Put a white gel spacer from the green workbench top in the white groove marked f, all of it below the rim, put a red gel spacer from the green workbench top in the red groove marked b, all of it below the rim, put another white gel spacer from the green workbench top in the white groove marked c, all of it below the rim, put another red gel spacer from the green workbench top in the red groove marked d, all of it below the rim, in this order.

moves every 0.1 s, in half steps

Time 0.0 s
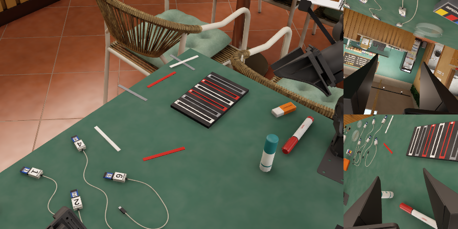C544 R561638433416553486519552584075 L458645322436545562439519423075

hold
R497504505503496495500
R489512514511488486493
R478516516517478477500
R468520516524466472495
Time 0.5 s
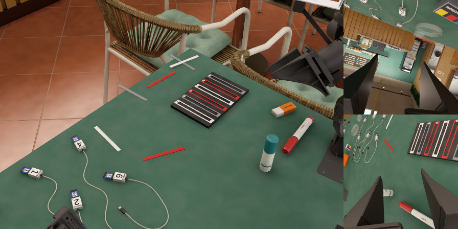C544 R559639432420557480514550586063 L458645322435545562439519423075

R461518519528462471500
R458520514530458472495
R455522511530456474500
R453522509532456476495
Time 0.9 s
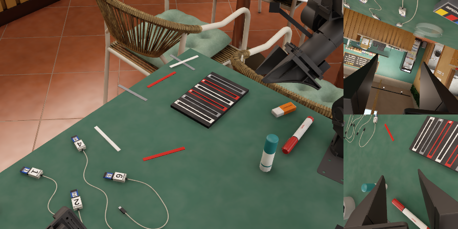C544 R552641430433567469498540592053 L458645322435545562439519423075

R453520509533456478500
R451520508537456479495
R451518508539454481500
R449518510538454483495
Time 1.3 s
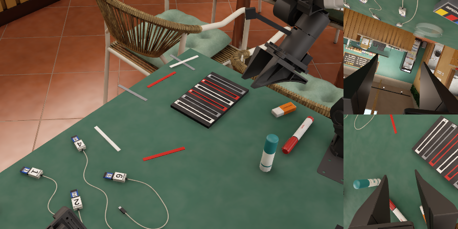C544 R546643428445575464481531593048 L458645322435545562439519423075

R447520509540454484500
R447520509542452486496
R445520509544450487500
R443518509543450489495
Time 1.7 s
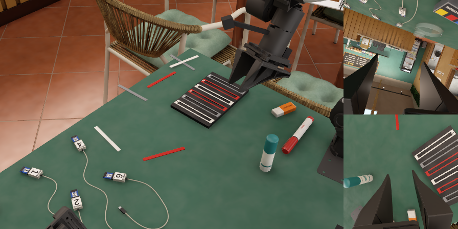C544 R538646426461585464460519589034 L458645322435545562439519423075

R439518510545450491500
R437518507544450493495
R437518507546450495500
R435518509546448497495
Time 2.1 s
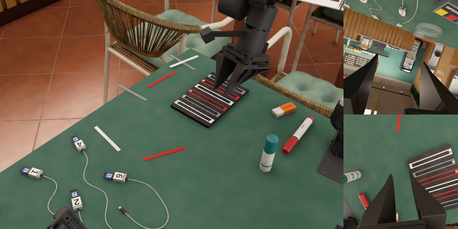C544 R530648425473592471440508580024 L458645322435545562439519423075

R435518507546448497500
R438518505546448497500
R440520502544448495500
R446520497542448493500
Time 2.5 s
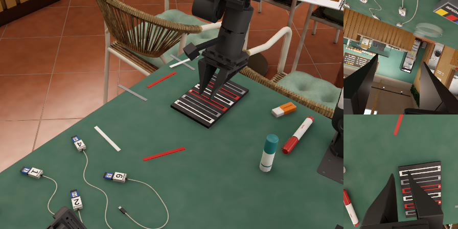C544 R523649423480596480425498566024 L458645322435545562439519423075

R447522497541448488500
R447524497540446486497
R449524498539446481500
R454526496537448477500
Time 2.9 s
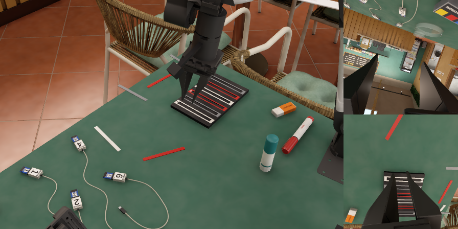C544 R512652421486599494410490543021 L458645322435545562439519423075

R458526497538448475500
R458526497538448475500
R458526497539448478500
R455526501539448480500
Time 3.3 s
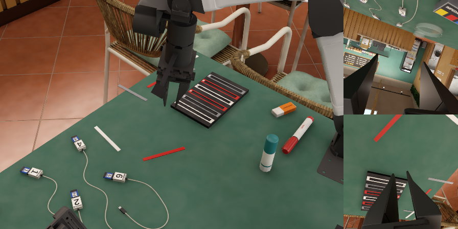C544 R502654420492599508402490520021 L458645322435545562439519423075

R451524500541448482500
R446524503542448486500
R440524502543448491500
R436522503544448495500
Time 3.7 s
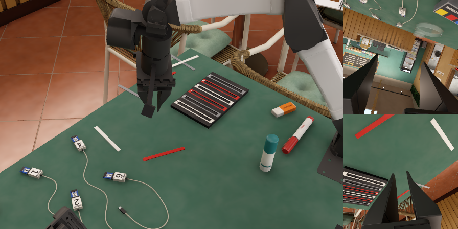C544 R493656418490597521400490499021 L458645322435545562439519423075

R430520502546448497500
R422520500545448501500
R418520499546448504500
R415524497545448507500
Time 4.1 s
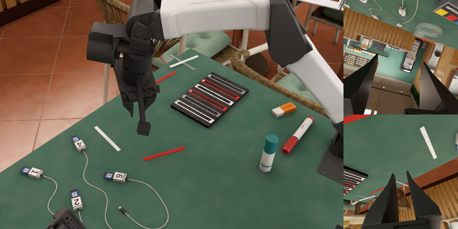C544 R483658416483592536404493472021 L458645322435545562439519423075

R415530495545446509500
R416536493543446511500
R413542496540448514500
R412556500538450516500
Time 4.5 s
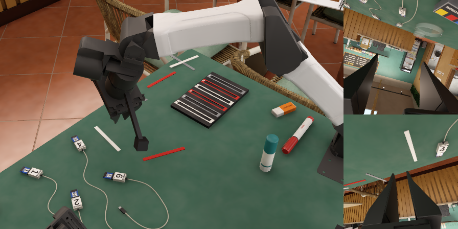C544 R473660414468583545414494450021 L458645322435545562439519423075

R430572512532460511500
R450584522524474503500
R468580526516486499500
R483568525511494498500
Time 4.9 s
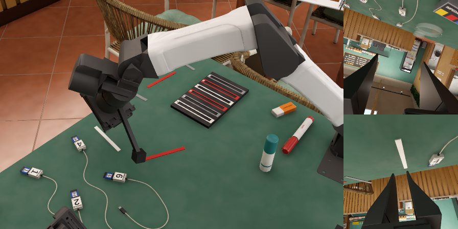C544 R467668416460578548421497439021 L458645322435545562439519423075

R494554519507498495500
R499542516
hold
hold
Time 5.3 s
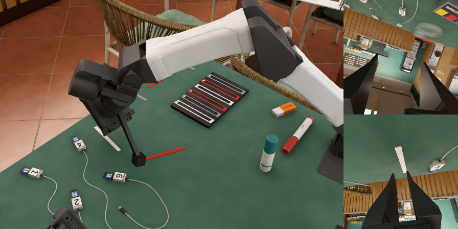C544 R467670416460578548422498438021 L458645322435545562439519423075

R495530515504502499500
R477526512499504506500
R461524508493506515500
R465542509492506511500
R477556512492506507500
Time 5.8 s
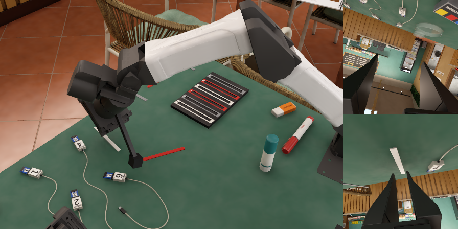C544 R465671416458577548421495439021 L458645322435545562439519423075

R488560510493504503500
R494558507
R501554504496502497500
hold
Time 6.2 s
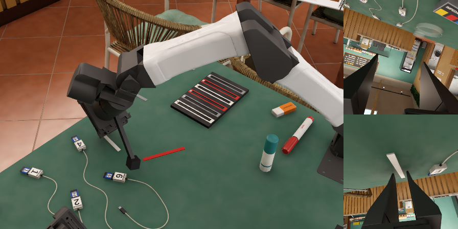C544 R463674417458577547421494440021 L458645322435545562439519423075

R502548502497502495479
hold
R504548503
hold
R504522501496500497500
R506476501496500499500
R508438502497498504500
R511412506
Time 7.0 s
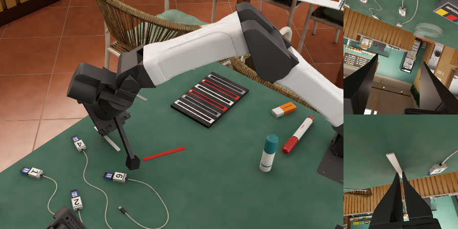C544 R463674418457577548421493440007 L458645322435545562439519423075

R511402506497496505500
R507402508
hold
R497432505498498508500
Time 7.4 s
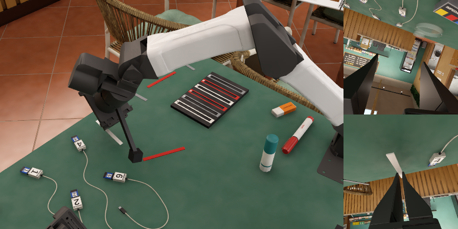C544 R465667418457577547421493439007 L458645322435545562439519423075

R499452504
hold
R505454505499496504509
R510440510498492508500
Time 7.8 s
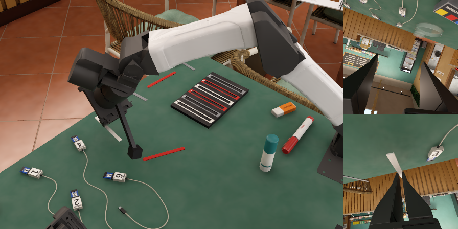C544 R465666418457577547421493439007 L458645322435545562439519423075

R519424524501486516500
R535416546504480531500
R555420569506476542500
R571434582507476544500
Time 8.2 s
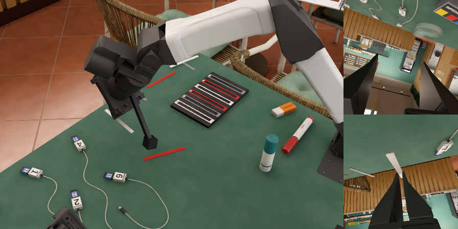C544 R473661422452575545424491435007 L458645322435545562439519423075

R582450585510474541500
R588462578511472537500
R594472571511472533500
R599480566510476531500
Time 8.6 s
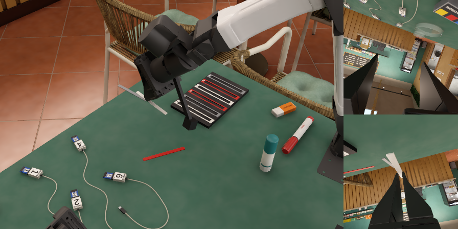C544 R492661435442569543430486430007 L458645322435545562439519423075

R589488555
R564498538508486522500
R537504518507488518500
R518508504503490513500
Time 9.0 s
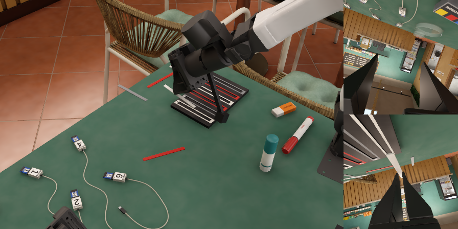C544 R507664443437565543433484427007 L458645322435545562439519423075

R506504499502492511500
hold
hold
hold
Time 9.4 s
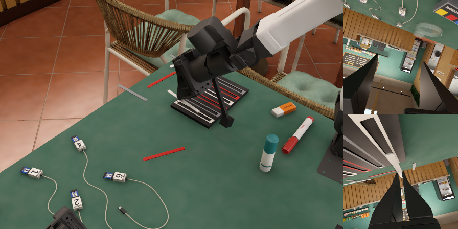C544 R508667442436565541435483426007 L458645322435545562439519423075

hold
R498486498504500511500
R501490494503504513500
R508496489504504511500
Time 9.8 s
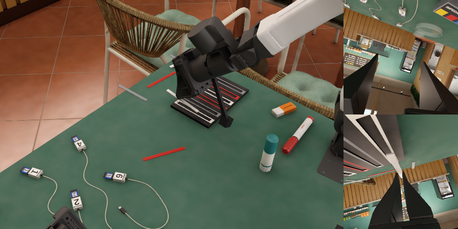C544 R508667442435564541435482426007 L458645322435545562439519423075

R513500488
R516498491506504509500
R518494492507504508500
R522494492507504506500
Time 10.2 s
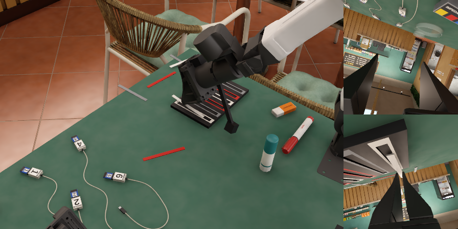C544 R512670440436565541435483426007 L458645322435545562439519423075

R524496493508506502500
R524502491506506499500
R529508490507506495500
R529510490506506493500
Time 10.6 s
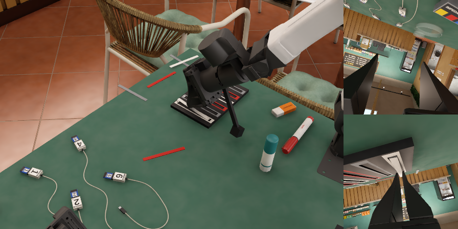C544 R515671439437565543434485426007 L458645322435545562439519423075

R526510491506506491500
R524508493
R522510490506504493500
R522510490504504493500
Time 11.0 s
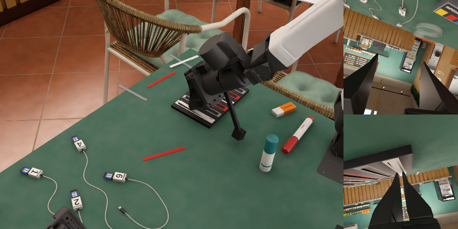C544 R516672438439565545434489426007 L458645322435545562439519423075

hold
hold
hold
R520508494499502494510
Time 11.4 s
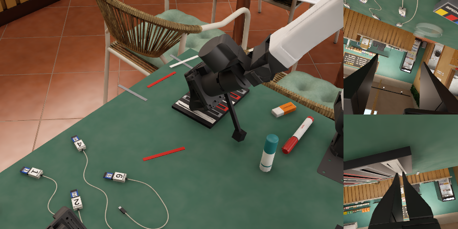C544 R516672437439565546433490426007 L458645322435545562439519423075

R520508494499502494506
hold
hold
R520492494
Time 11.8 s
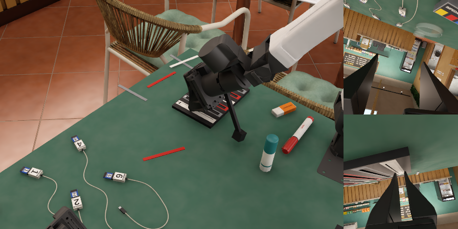C544 R516672437439565546433490426013 L458645322435545562439519423075

R516460493498500491500
R510438484498490489509
R492424470498474491500
R473426453499458494500
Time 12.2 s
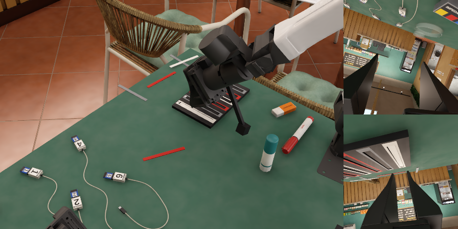C544 R517665436440566544435491424022 L458645322435545562439519423075

R468450436498444491500
R473478423499434485500
R478492418497432483500
R476496417497430483500
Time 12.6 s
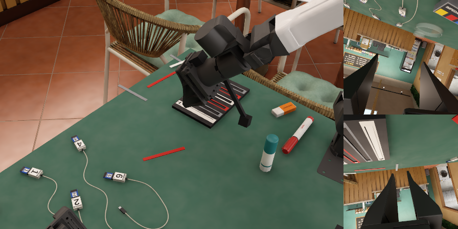C544 R512661428433568528456493411022 L458645322435545562439519423075

R476500419497430483500
R476506419497430483500
R480510418498428481500
R484512419498428481500
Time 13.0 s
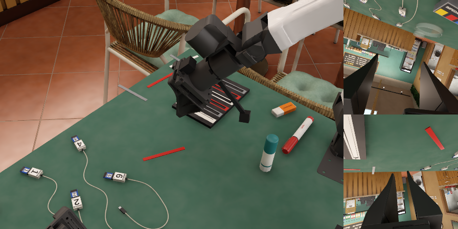C544 R508660419431572509482495402022 L458645322435545562439519423075

R485510417497428483500
R482508419497428485500
R481506416497430485500
R476512421499434487500
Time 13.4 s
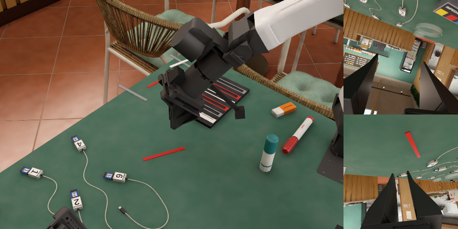C544 R504660409435575489511495401022 L458645322435545562439519423075

R470524428500442492500
R470542441499454494500
R474558456499470496500
R482560470
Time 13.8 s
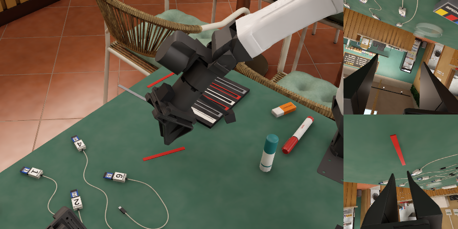C544 R501665402441578478528494404022 L458645322435545562439519423075

R482548480500488502500
R482530486499492506500
R488522487499492504500
hold
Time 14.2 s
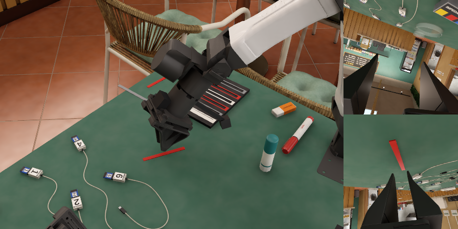C544 R499669401441578477530494405022 L458645322435545562439519423075

hold
hold
R489524483496496501500
R482532480493498503500
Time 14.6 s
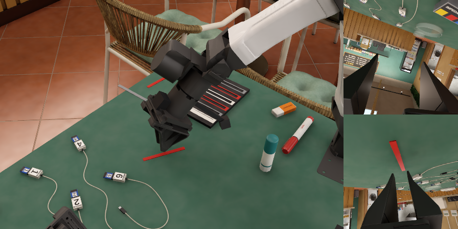C544 R499669401441578477531495405022 L458645322435545562439519423075

R484540478494500501500
R492546480
R497542483494500499500
R501540486
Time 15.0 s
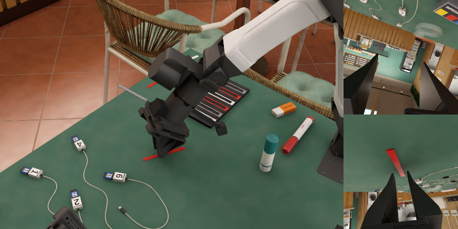C544 R497673400441577476530494405022 L458645322435545562439519423075

R502536488
R502530488496498497500
R502530488496498497478
hold
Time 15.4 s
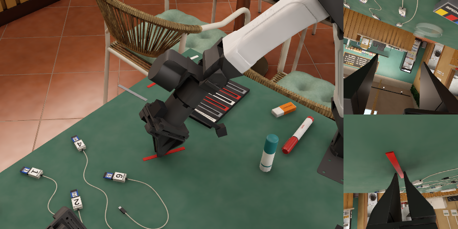C544 R497674400441577476530493405012 L458645322435545562439519423075

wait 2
R509510496
R511474504499498496500
R510448512500498498500
R507430514500498502500
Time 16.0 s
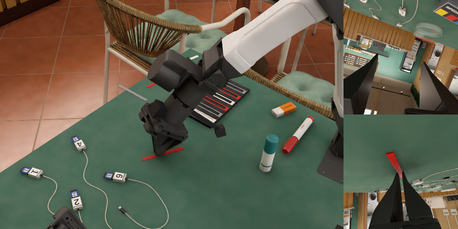C544 R497674401441577476530493405007 L458645322435545562439519423075

R503422513
R498430512500498508500
R496448507
hold
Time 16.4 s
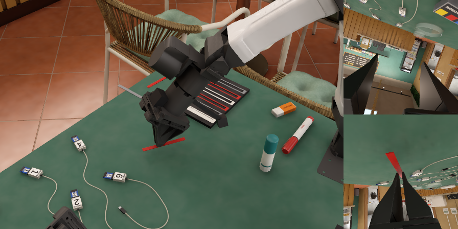C544 R497667402440576477530494405007 L458645322435545562439519423075

hold
R502454511500506502509
R503432523499516504500
R506428550500530512500
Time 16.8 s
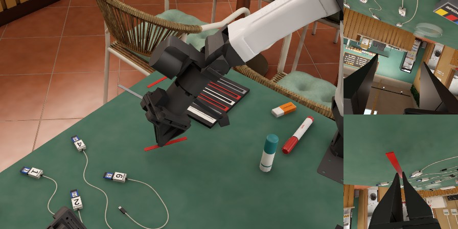C544 R498666402441577477529494405007 L458645322435545562439519423075

R510432578498544520500
R521450603497554522500
R537480614496558518500
R545500616495558513500
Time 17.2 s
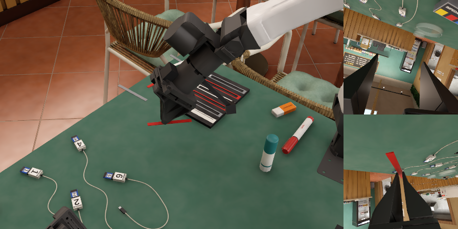C544 R501659413432572488511494401007 L458645322435545562439519423075

R541500615495558513500
R539492618496558518500
R536484620498558520500
R536480620499558522500
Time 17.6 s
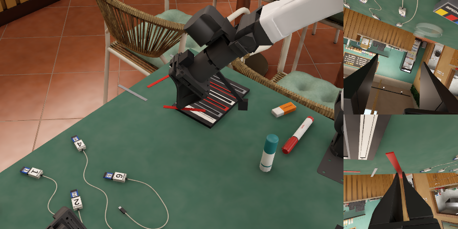C544 R509661429430571504485491402007 L458645322435545562439519423075

R539480618500558520500
R539488616498556518500
R541496617497556514500
R543504615495556513500
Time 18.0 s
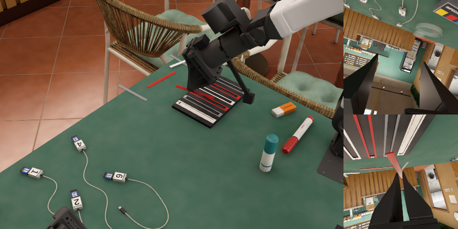C544 R516662446429568521461488409007 L458645322435545562439519423075

R547510610496556511500
R545514599498550512500
R541518586498544510500
R534524562500534508500
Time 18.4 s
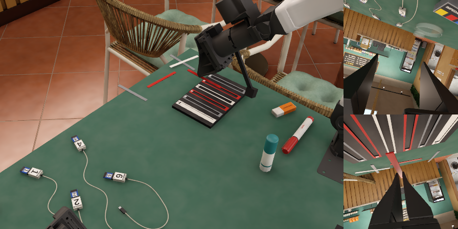C544 R523662460433566536442484420007 L458645322435545562439519423075

R528532541
R522538521500516502500
R521540508498510500500
R515532507498508498500
